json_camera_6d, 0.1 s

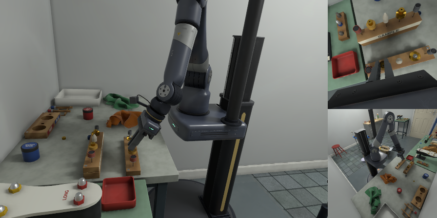R -111 126 699, -59 79 19, -19 -36 91, 13. Base. Camera 1242, 8 -94 -35
{"arm": {"position": [-0.111, 0.126, 0.699], "rotation": [-0.788, -0.500, -0.360, -0.188, -0.360, 0.914], "gripper": 0.013}, "base": [0.000, 0.000, 0.000]}

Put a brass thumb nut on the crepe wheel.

{"arm": {"position": [-0.112, 0.125, 0.698], "rotation": [-0.787, -0.501, -0.359, -0.188, -0.360, 0.914], "gripper": 0.009}, "base": [0.000, 0.000, 0.000]}
